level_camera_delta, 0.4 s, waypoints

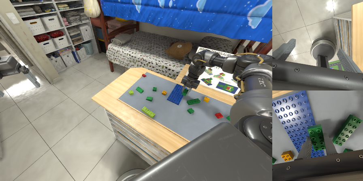R 386 588 560, -1 100 -1, 79 0 -61, 30. L -469 294 294, 0 100 0, 90 0 44, 110. Base. Head -26 46. Camera 653, 0 72 70, 100 0 0

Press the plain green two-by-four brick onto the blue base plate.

R483517558501497499488 L500500500 B500500500
